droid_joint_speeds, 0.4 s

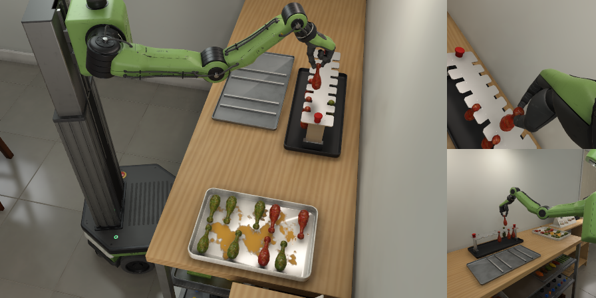R joints 74 -3 54 -90 -6, 751 -124 272, 2 -4 -100, 99 13 1, 5, tips 13 32 124, 16 61 125, 7 45 64, -10 43 57. Torso joints 699. Base. Camera 351 -1310 1200, 4 67 -74, 100 -8 -1

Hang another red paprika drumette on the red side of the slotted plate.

[-0.25, -0.33, 0.14, 0.10, 0.14, 1.00, 0.000, 0.000, 0.000, 0.000, 0.000, 0.000, 0.000, 0.000, 0.000, 0.000, 0.000, 0.000, 0.000, 0.000, 0.000, 0.000]
